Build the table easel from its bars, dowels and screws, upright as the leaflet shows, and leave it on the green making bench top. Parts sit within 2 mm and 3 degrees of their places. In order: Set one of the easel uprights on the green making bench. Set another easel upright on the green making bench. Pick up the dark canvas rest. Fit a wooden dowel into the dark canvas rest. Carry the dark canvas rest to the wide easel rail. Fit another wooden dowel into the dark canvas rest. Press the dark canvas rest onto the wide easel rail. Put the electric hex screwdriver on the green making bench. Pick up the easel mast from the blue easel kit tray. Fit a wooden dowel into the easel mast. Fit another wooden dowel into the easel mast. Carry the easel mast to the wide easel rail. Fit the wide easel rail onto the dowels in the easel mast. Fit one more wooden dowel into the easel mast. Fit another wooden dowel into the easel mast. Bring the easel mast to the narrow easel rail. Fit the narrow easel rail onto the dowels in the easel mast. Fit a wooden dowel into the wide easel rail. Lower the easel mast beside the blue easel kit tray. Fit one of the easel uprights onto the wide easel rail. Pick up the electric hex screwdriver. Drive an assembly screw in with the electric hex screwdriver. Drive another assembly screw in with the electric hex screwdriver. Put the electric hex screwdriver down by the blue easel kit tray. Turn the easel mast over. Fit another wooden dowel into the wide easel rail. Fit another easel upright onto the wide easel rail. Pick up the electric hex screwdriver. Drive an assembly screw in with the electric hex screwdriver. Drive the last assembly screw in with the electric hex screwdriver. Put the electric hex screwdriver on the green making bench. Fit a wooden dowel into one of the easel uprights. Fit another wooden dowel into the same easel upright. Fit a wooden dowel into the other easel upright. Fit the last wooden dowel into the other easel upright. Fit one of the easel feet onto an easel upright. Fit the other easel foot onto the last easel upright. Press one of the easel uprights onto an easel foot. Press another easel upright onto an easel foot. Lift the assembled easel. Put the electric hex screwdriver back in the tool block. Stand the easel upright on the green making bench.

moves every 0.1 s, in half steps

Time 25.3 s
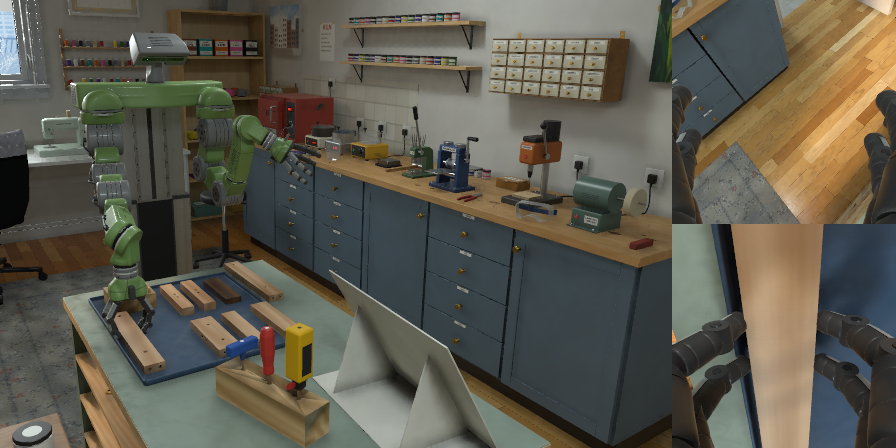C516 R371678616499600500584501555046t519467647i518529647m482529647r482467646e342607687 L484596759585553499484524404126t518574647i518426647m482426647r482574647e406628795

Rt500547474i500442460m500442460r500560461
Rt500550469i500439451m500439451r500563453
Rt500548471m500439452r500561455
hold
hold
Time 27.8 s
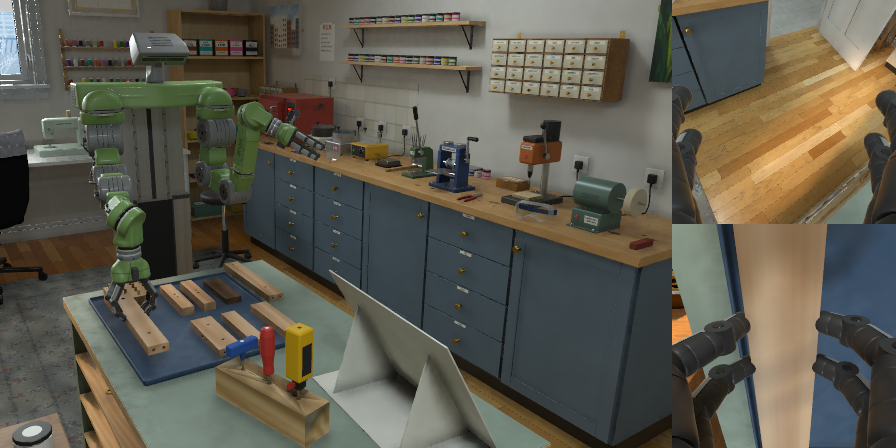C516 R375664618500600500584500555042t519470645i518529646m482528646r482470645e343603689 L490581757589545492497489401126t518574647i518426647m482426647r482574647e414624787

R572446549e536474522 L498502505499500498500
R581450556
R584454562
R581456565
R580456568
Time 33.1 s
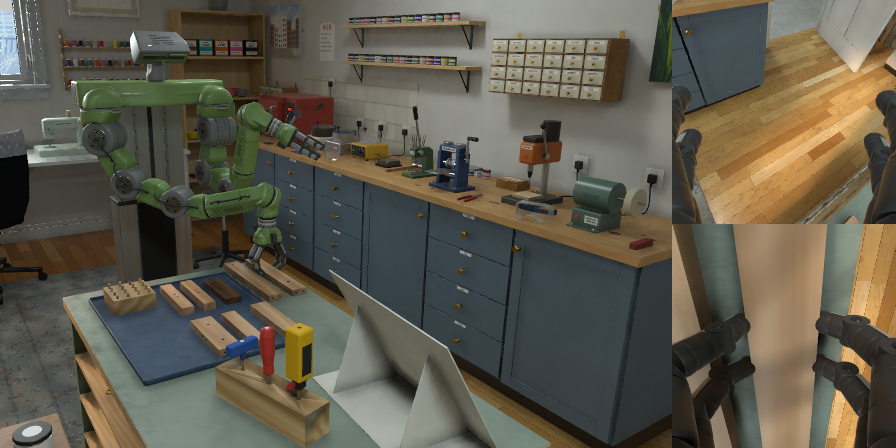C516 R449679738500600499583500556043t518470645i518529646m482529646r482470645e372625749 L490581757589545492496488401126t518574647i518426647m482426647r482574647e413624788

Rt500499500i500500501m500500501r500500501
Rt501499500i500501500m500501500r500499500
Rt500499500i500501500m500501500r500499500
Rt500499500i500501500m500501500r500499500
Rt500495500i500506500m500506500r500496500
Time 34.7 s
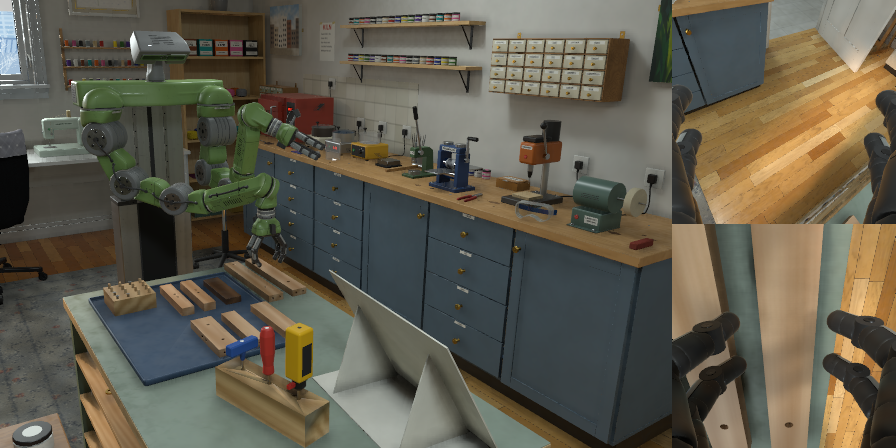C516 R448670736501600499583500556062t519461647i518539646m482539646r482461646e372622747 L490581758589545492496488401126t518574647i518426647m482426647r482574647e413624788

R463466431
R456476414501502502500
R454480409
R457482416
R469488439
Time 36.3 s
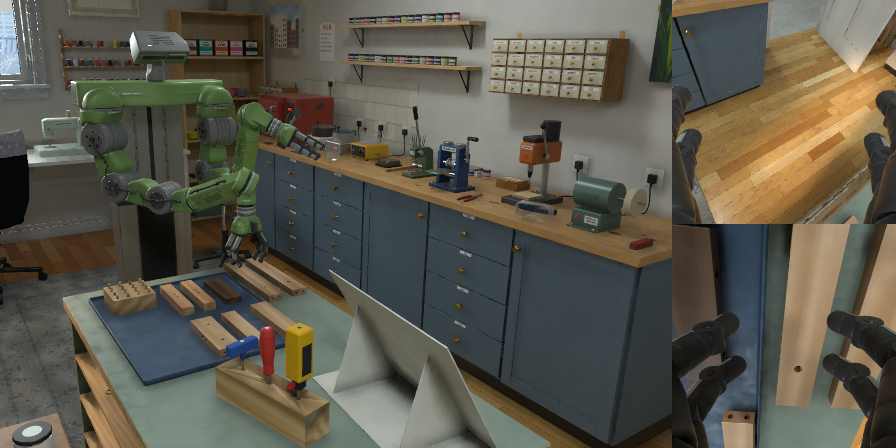C516 R435661709500600500573500568062t519461647i518539646m482539646r482461646e365619736 L490581757589545492496488401126t518574647i518426647m482426647r482574647e414624788

R500500496500426500500
R502500495500420500500
R500502496500418500500
R500500496500418500500e501474497 Le505496496
R500500496500418500500
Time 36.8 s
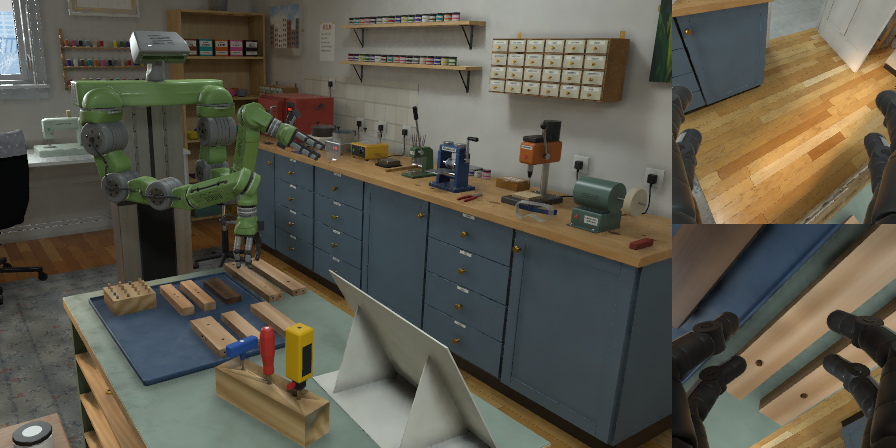C516 R436661708500600500509500600062t519461647i518539646m482539646r482461646e366614736 L490581757589545492496488401126t518574647i518426647m482426647r482574647e414624788

R502500495500418500500
R502502495500418500500
R501500493499418498500
R499500494501418497500
R500500496500418500500
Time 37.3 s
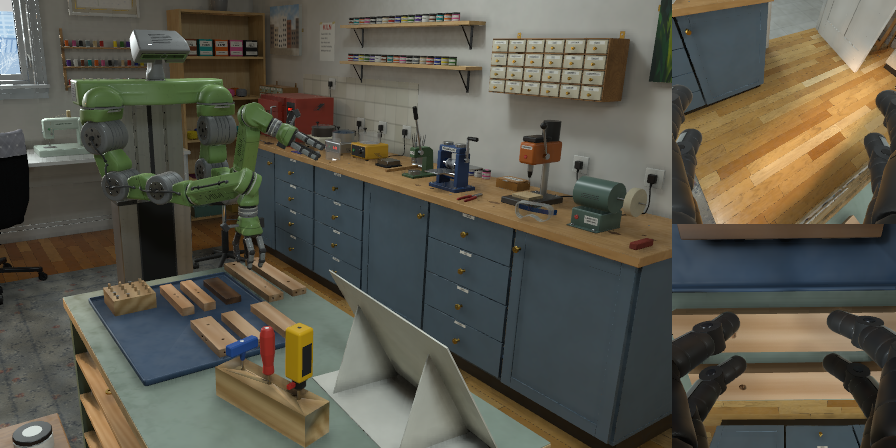C516 R437661706500600500438500578062t519461647i518539646m482539646r482461646e366610735 L490581757589545492496488401126t518574647i518426647m482426647r482574647e414624788

R500502496500418500500
R502500495499418498500
R502502495499418498500
R502500495500418500500
R500500496500418500500e507494495
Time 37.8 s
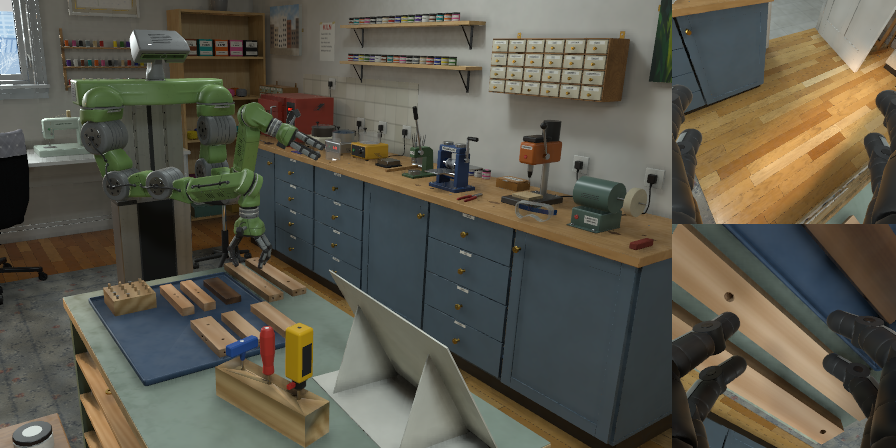C516 R438661705500600500401500513062t519461647i518539646m482539646r482461646e367606734 L490581757589545492496488401126t518574647i518426647m482426647r482574647e414624788

R500500496500418500500
R500502496500424500500e505496496
R502498495499432498500e505500496
R499502498500448500500 Le500494500
R497500499500468500500e503498497
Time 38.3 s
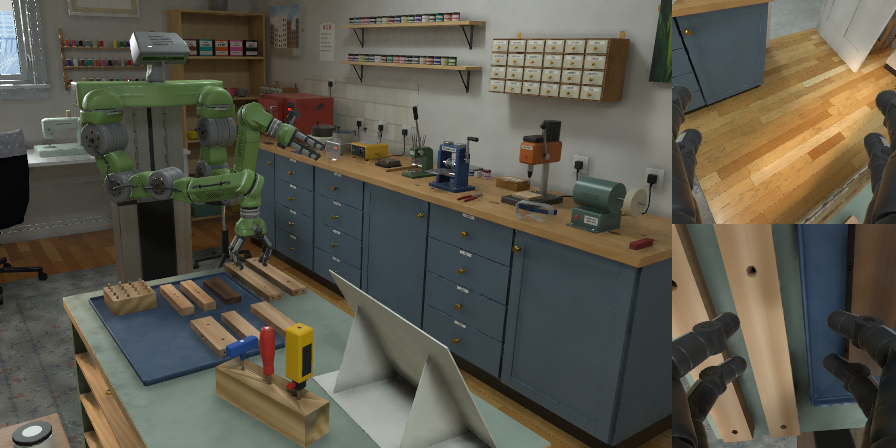C516 R439661703500600500413500451062t519461647i518539646m482539646r482461646e368606733 L490581757589545492496488401126t518574647i518426647m482426647r482574647e414624787

R498500501500484500500
hold
hold
hold
hold
hold
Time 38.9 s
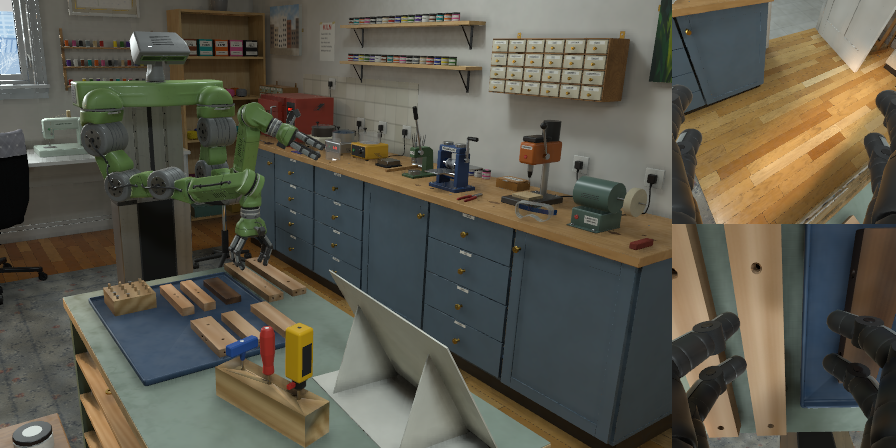C516 R439661703499600500417499445062t519461647i518539646m482539646r482461646e368606733 L490581757589545492496488401126t518574647i518426647m482426647r482574647e414624788

R476510476
R454518450
R443522440
R444520442
R446520443
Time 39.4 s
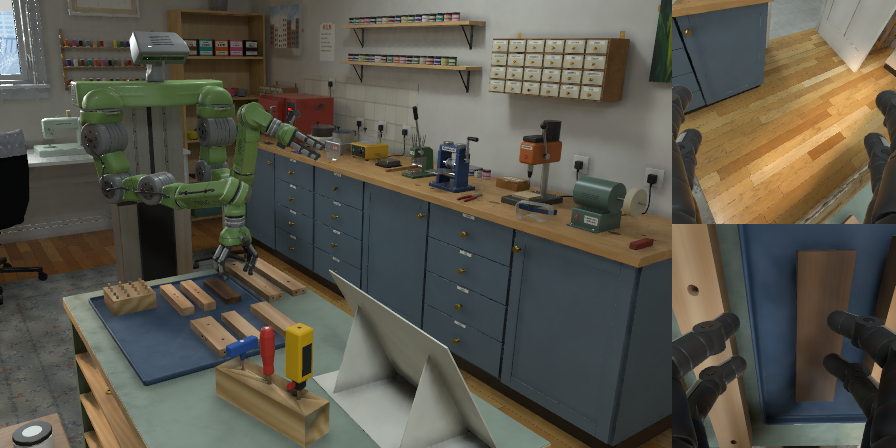C516 R428666690500600500417500445062t519461647i518539646m482539646r482461646e362610729 L490581757589545492496488401126t518574647i518426647m482426647r482574647e414624787

R451520447
R468514466
hold
hold
hold
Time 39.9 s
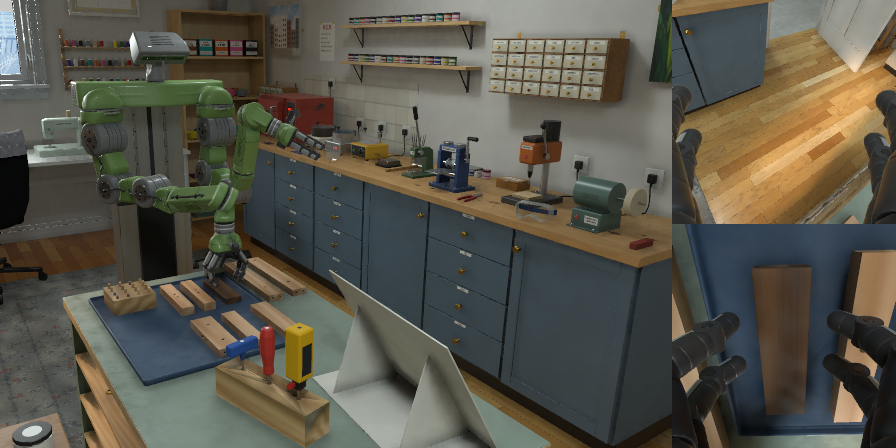C516 R423668684500600500417500445062t519461647i518539646m482539646r482461646e358611727 L490581757589545492496488401126t518574647i518426647m482426647r482574647e414624788

hold
R498506501
R497512499
R499522498499502498500
R499528498
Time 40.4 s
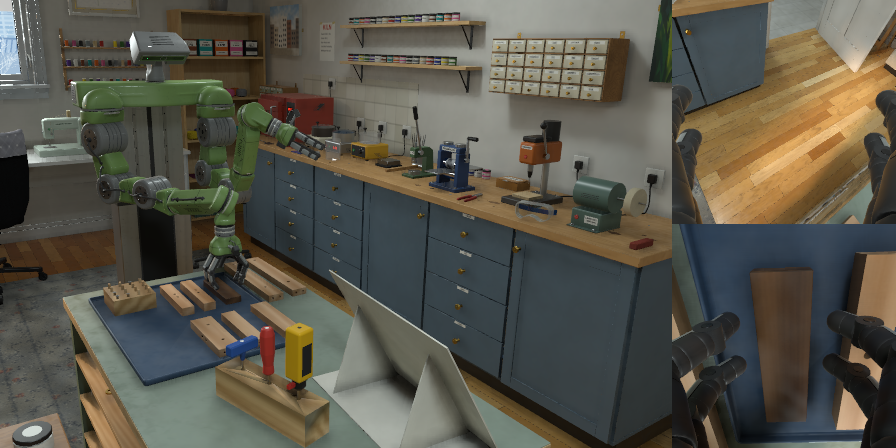C516 R423671684500600500416500446062t519461647i518539646m482539646r482461646e358612726 L490581757589545492496488401126t518574647i518426647m482426647r482574647e414624788

R500534500
R500534500
R498532501
R498528501
R496520502
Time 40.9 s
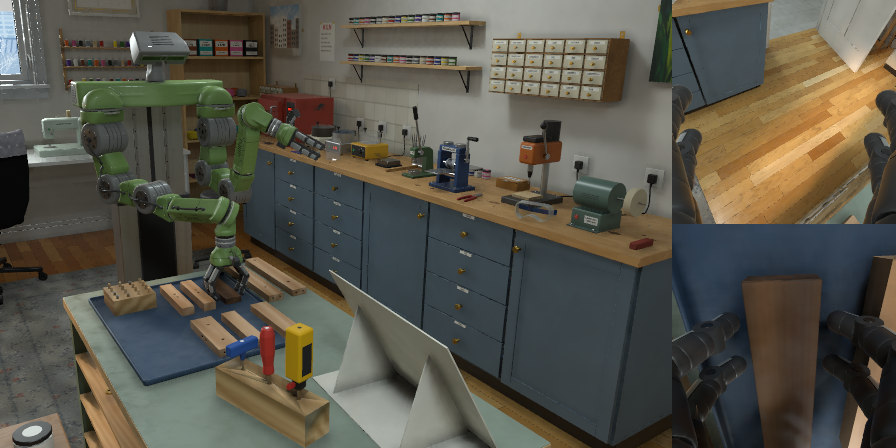C516 R423679684500600500416500446062t519461647i518539646m482539646r482461646e358616726 L490581757589545492496488401126t518574647i518426647m482426647r482574647e414624788

R498512501
hold
hold
hold
Rt500505500i500495500m500495500r500505500
hold
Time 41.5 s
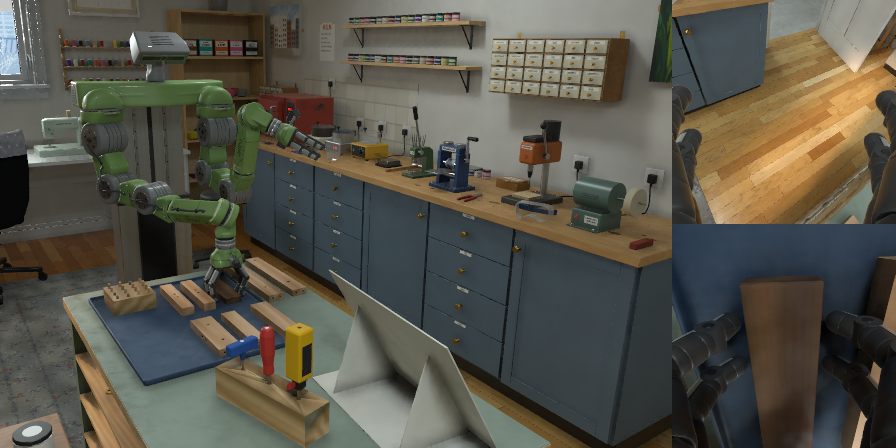C516 R423680684500600500416500446057t519464647i518537646m482537647r482463646e358617726 L490581757589545492496488401126t518574647i518426647m482426647r482574647e414624788

Rt500505500i500495500m500495500r500505500
Rt500505500i500495500m500495500r500505500
Rt500505500i500495500m500495500r500505500
Rt500505500i500495500m500495500r500505500
Rt499500500i500501500m500501500r500501500
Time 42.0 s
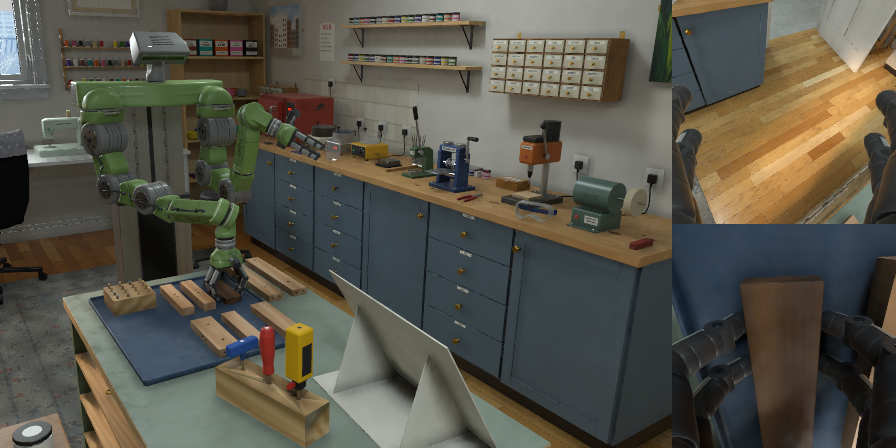C516 R423680684500600500416500446047t519469647i518532647m482532647r482469646e358617727 L490581757589545492496488401126t518574647i518426647m482426647r482574647e414624788

Rt500520494i500472491m500472491r500527492
Rt500539482i500448472m500448472r500551473
Rt500550469i500437451m500437451r500562452
Ri500438452m500438452
Rt500548470r500560453
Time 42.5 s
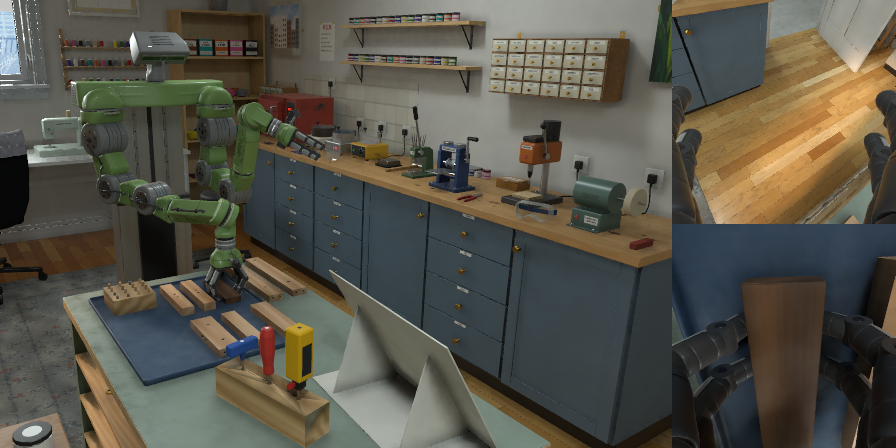C516 R423680684500600500416500446042t519472645i518530646m482530646r482472645e358617727 L490581757589545492496488401126t518574647i518426647m482426647r482574647e414624788

Rt500547471i500438453r500560455
hold
hold
hold
hold
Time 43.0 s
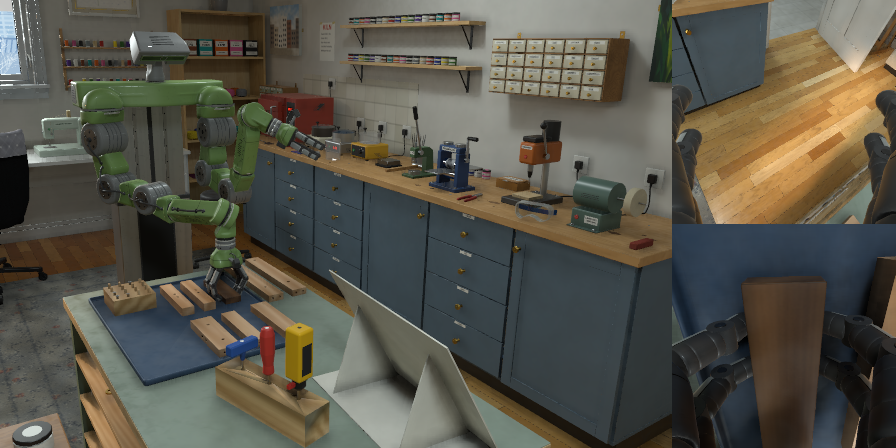C516 R423680684500600500416500446042t519472645i518530646m482530646r482472645e358617727 L490581757589545492496488401126t518574647i518426647m482426647r482574647e414624788

hold
R498494501 Lt500494500i500506500m500506500r500494500
R496484502 Lt500489500i500511500m500511500r500489500
R496468502 Lt500489500i500512500m500512500r500488500
R498456501502502499500 Lt500491500i500511500m500511500r500489500
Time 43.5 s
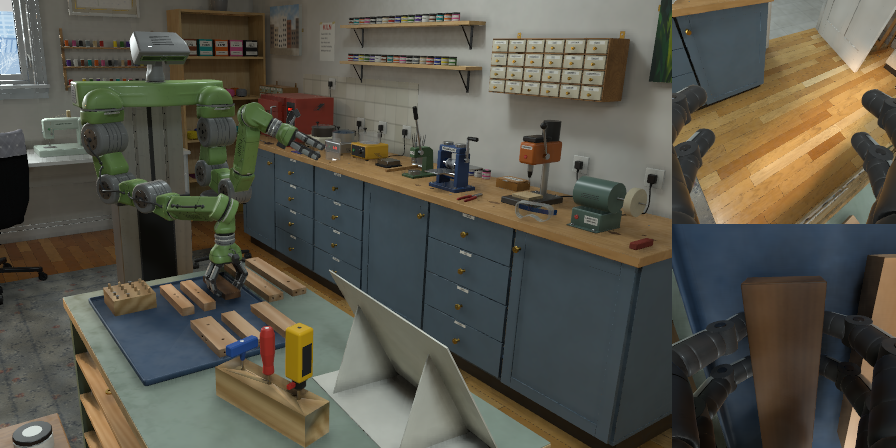C516 R423675684500600500416500446042t519472645i518530646m482530646r482472645e358616727 L490581757589545492496488401108t518562647i518438647m482438647r482562647e414624788

R499442503505510496500 Lt500494500i500511500m500511500r500489500
R496436506506522493500 Lt500495500i500511500m500511500r500489500
R496432511510540489500 Lt500495500i500511500m500511500r500489500
R496430515517558484500 L496502500t500493500i500511500m500511500r500489500
R495428518522568481500 L485510496495500498500t500492500i500511500m500511500r500489500
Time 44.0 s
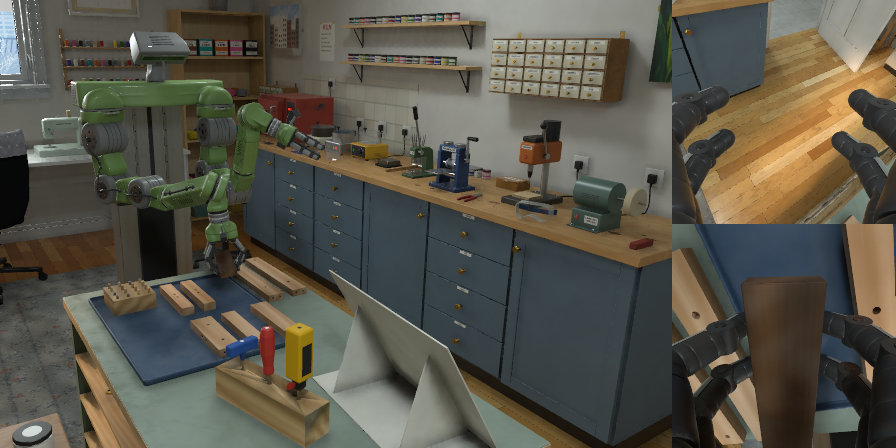C516 R423657687513599507403514478042t519472645i518530645m482530646r482472645e355612727 L490582757589545491496488401082t518553647i518455647m482455647r482545647e414624788

R494430520525570482500 L473520488487502495500t500491500i500511500m500511500r500489500
R495430519529572485500 L450534476476504491500t500491500i500512500m500512500r500488500
R495430519533570486500 L432548464467504488500t500491500i500512500m500512500r500488500
R495434518534564487500 L421560458461506486500t500492500i500512500m500512500r500488500
R494442516533556490500 L415564454457508486500t500490500i500506500m500506500r500494500
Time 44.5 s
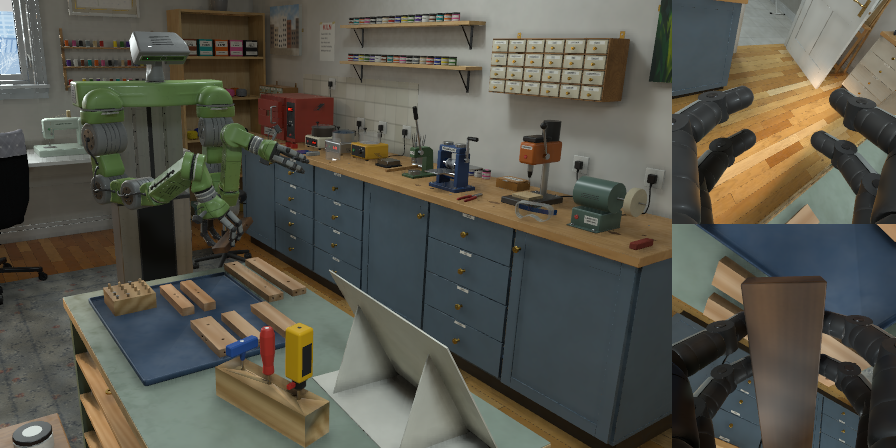C516 R423638692534592518413523543042t519472645i518530645m482530646r482472645e349613726 L474593748592531477490463408051t518539647i518472647m482472647r482528647e403639795

R497458512525542493500 L412566453455510487500t500488500i500506500m500506500r500494500
R500474509515526495500 L413566455456512489500t500488500
R500490504 L415566454457514491500t500494498i500511497m500510497r500490497
R499498503503502501500 L414566453457514492500t500480493i500531487m500531487r500469487
L414566453457516492500t500496499i500504499m500504499r500496499
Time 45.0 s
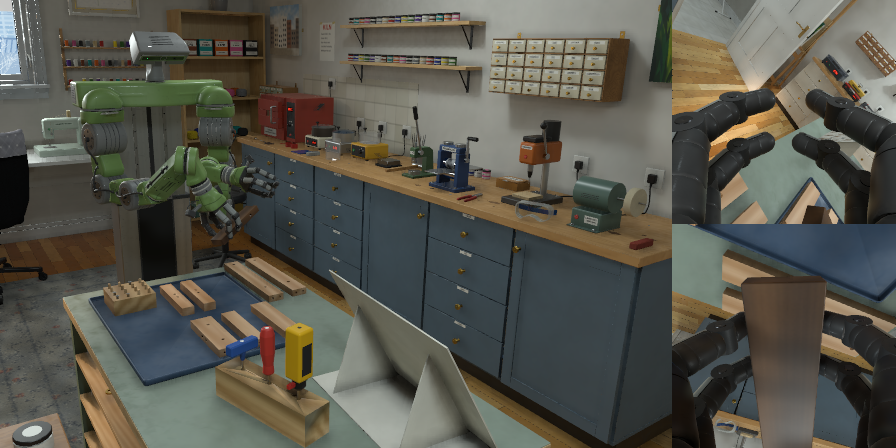C516 R423633693539590521422520559042t519472645i518530645m482530646r482472645e347614725 L451609735591509459476431431009t518518643i518492641m482492641r482508641e395652819

L414566453456518493500t500502502i500490503m500490503r500510503
L414566453456520495500m500483506r500517506
L414566453459522496500
L418564453461522495500
L425558459463520496500
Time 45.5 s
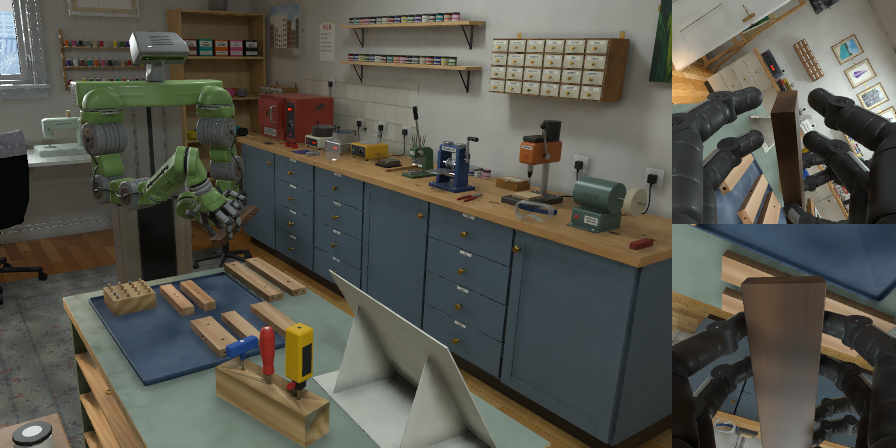C516 R423633693539590521422520559042t519472645i518530645m482530646r482472645e347614725 L429625722582487444463413467032t518524647i518477646m482476647r482524647e400655828

L442544468473516499500
L463528479484512498500
L483514490493506499500
hold
hold
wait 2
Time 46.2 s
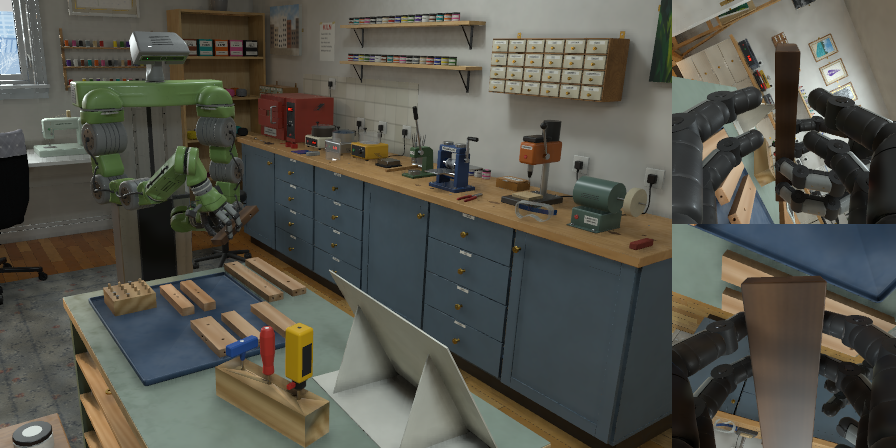C516 R423633693539590521422520559042t519472645i518530645m482530646r482472645e347614725 L423629718578480440461411479032t518524647i518476646m482476647r482524647e401655827

L501500497
L506498493
L514496487498500501500
L521494482
L523494479
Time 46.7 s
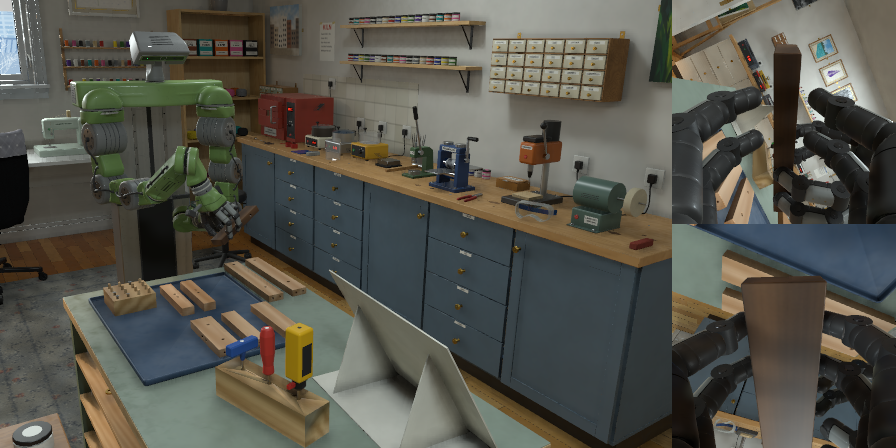C516 R423633693539590521422520559042t519472645i518530645m482530646r482472645e347614725 L426628715578480441461410480032t518524647i518476646m482476647r482524647e399656825

L523494479
L521494482
L518496486
L514498492
L509498496
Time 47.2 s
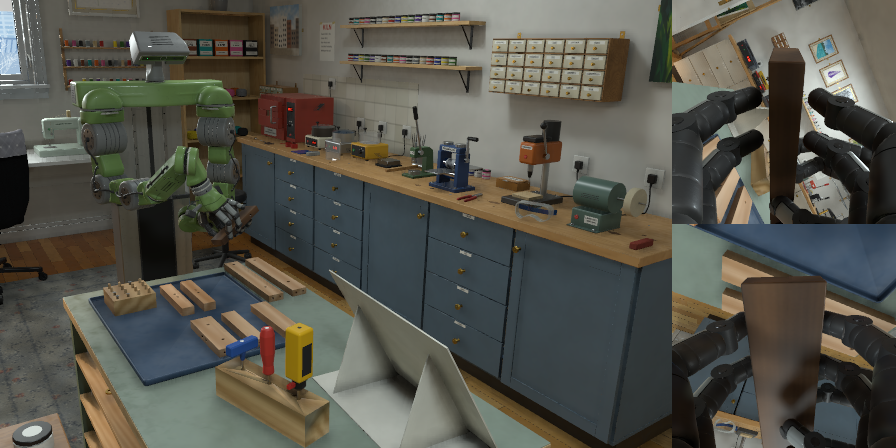C516 R423633693539590521422520559042t519472645i518530645m482530646r482472645e347614725 L432627711578480440461410480032t518524647i518476646m482476647r482524647e397656822

hold
hold
L498502501
Lt500495500i500504500m500505500r500495500
hold
Lt500495500i500504500m500505500r500495500
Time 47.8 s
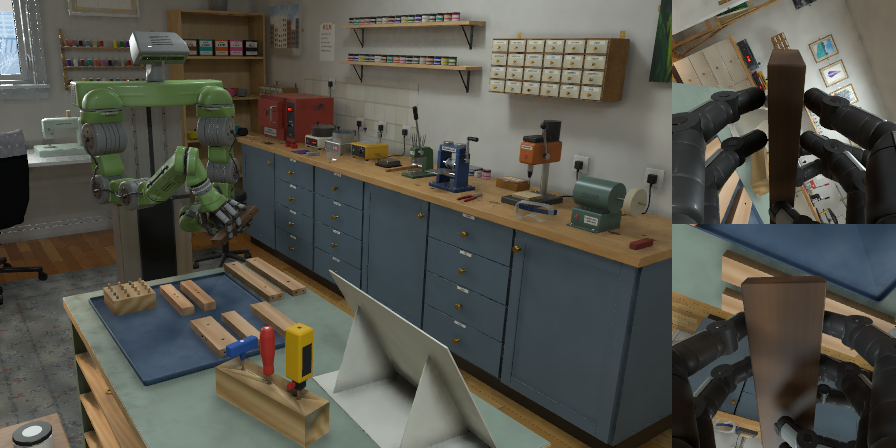C516 R423633693539590521422520559042t519472645i518530645m482530646r482472645e347614725 L432626710578480440461410480025t518520647i518479646m482480647r482520647e397656822

Lt500495500i500504500m500505500r500495500
Lt500495500i500504500m500505500r500495500
Lt500495500i500504500m500505500r500495500
Lt500499500i500504500m500501500r500499500
Lt500490496i500513495m500515494r500486494
Lt500471484i500538477m500540475r500461476
Lt500458468i500553453m500555451r500446451
Lt500455464i500555446m500557443r500444444
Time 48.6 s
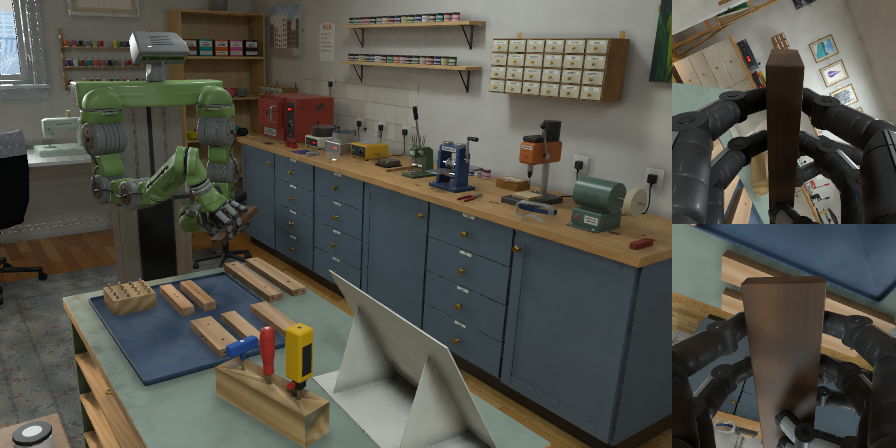C516 R423633693539590521422520559042t519472645i518530645m482530646r482472645e347614725 L432626710578480440461410479013t518514646i518485645m482485646r482514646e397656822

R498500501 Lt500457465r500445445
hold
Rt499546472 Lm500556444r500446446
hold
Rt500526490i500461483m500460483r500537484
Rt501500500i500500501m500499500r500501500
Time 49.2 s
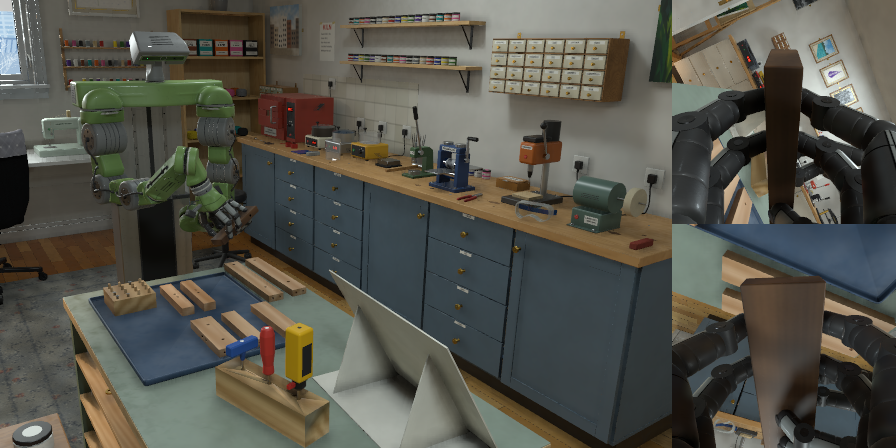C516 R423633693539590521422520559043t518471645i518530646m482530646r482472645e347614725 L432626710578480440461410479012t518513645i518485645m482485645r482513645e397656822

Rt501499500i500501500m500501500r500499500
Rt500499500i500501500m500501500r500499500
Rt500499500i500500499m500500499r500499500
Rt500498500i500501500m500501500r500498500
Rt500492500i500506500m500505500r500491500
Rt500492501i500507501m500506501r500492501
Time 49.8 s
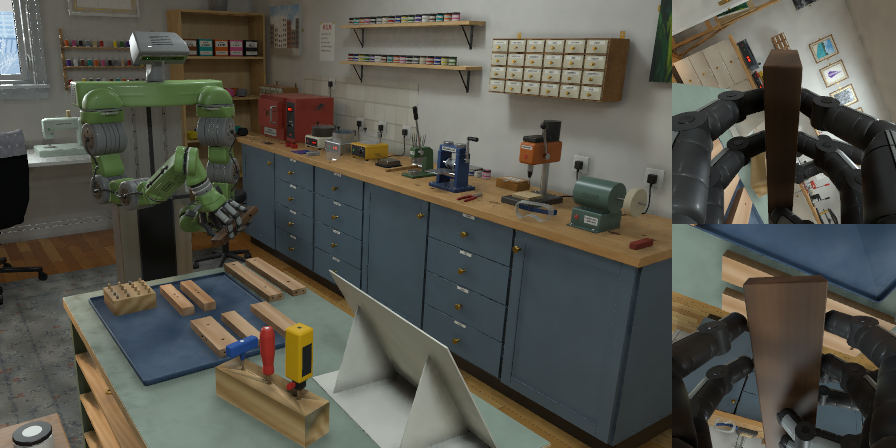C516 R423633693539590521422520559056t519465646i518537646m482536646r482465646e347614725 L432626710578480440461410479012t518513644i518485645m482485645r482513645e397656822

Rt500495501i500505500
Ri500501500m500502500 Lt500458467r500446447
hold
Rm500499500
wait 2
R496494500
R490484498t500503500i500497500m500497500r500503500
R484468494t500508500i500492500m500492500r500508500
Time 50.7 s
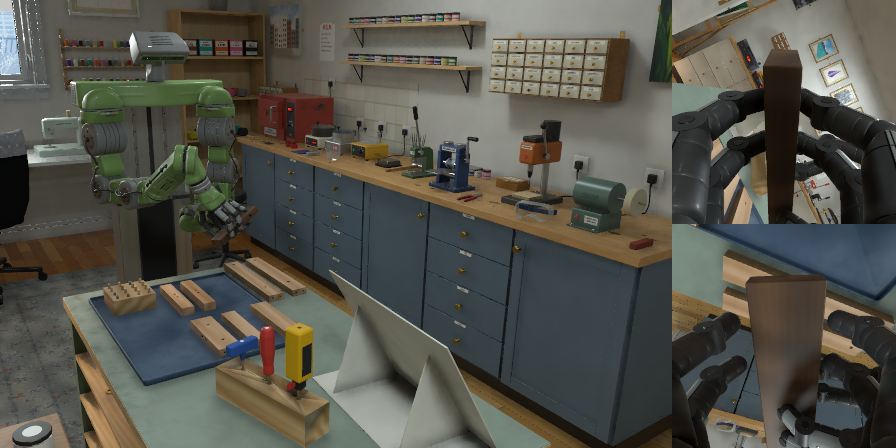C516 R422632693539590521422520559061t519462646i518539646m482538647r482462647e347613725 L432626710578480440461410479012t518513645i518485645m482485645r482513645e397656822

R478460490t500512500i500488500m500488500r500512500
R470462481493500503500t500512500i500488500m500488500r500512500
R461476471484498507500t500512500i500488500m500487500r500512500
R447504460471494513500t500511500i500488500m500488500r500512500
R436530449461490519500t500505499i500492498m500491498r500508498e481504517 Le499498498
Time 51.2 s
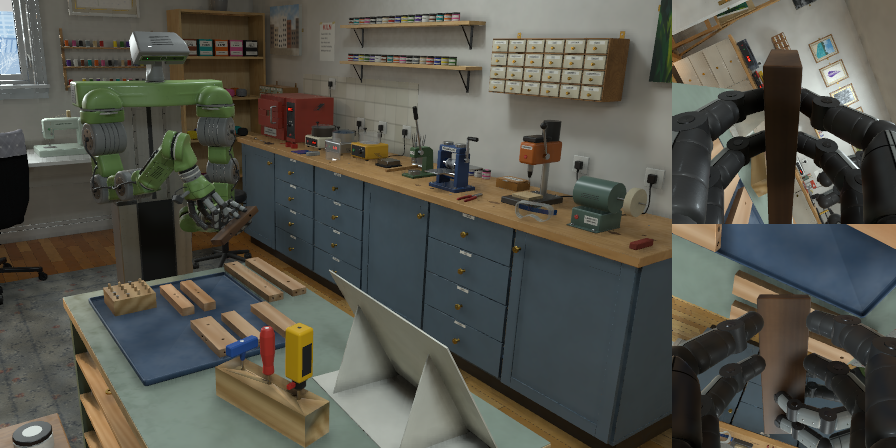C516 R413625685535593511420523555026t519480647i518522647m482521647r482479647e344606726 L432626710578480440461410479012t518513645i518485645m482485645r482513645e397656822

R427546447457488526500t500521491i500470487m500469486r500531486e480526520 L496496502505502491500e499496498
R420554448456488528500t500502500i500497500m500498500r500502500e478540525 L495490498511502480500e499496503
R415564456458488529500t500510496i500486495m500485494r500515494e472548530 L496480495520504461500e499496503
R414568463461486530500t500492504i500510506m500510505r500491505e469558533 L494470492525506443500e498496510
R414572468464486533500i500508504 L492464491529506431500
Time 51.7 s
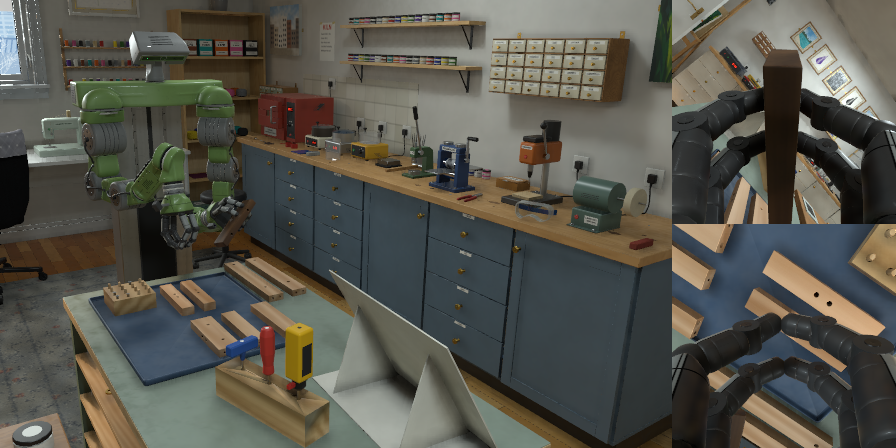C516 R391639671513597477409520536000t519491643i518506643m482507643r482493643e336618733 L431622708569469435438427469012t518513645i518485645m482485645r482513645e397656825

R416574473466486532500 L492462491530504424500
R418572477469486533500m500504501 L492464491526500419500
R423566484472488530500r500498500 L492468491521496419500t500458469r500446448
R443548490479490522500 L491476489516494423500
R464532494487494515500 L493480490511492430500
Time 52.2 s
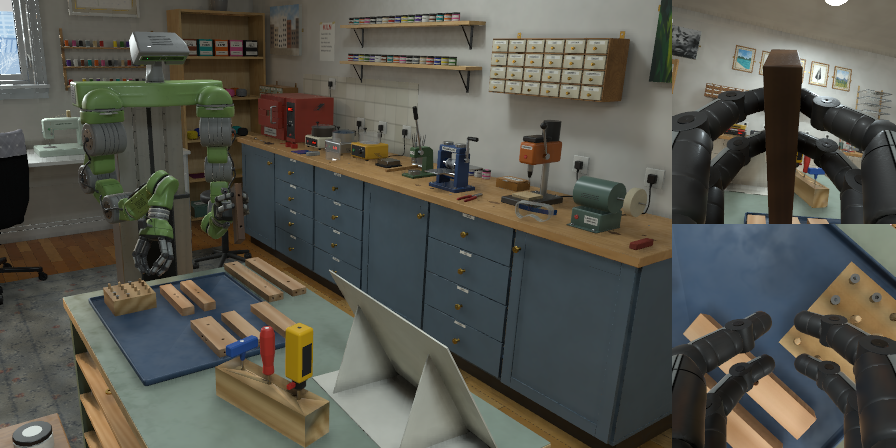C516 R371655665493588454403503522015t519484647i518515647m482516647r482484647e325631744 L428612705539445426410494458012t518513645i518485645m482485645r482513645e393656827

R481518497493498510500 L495484489506488430500
L495488489503486427500
L492490486499486424500
L489494485496484421500
L489498485488480418500
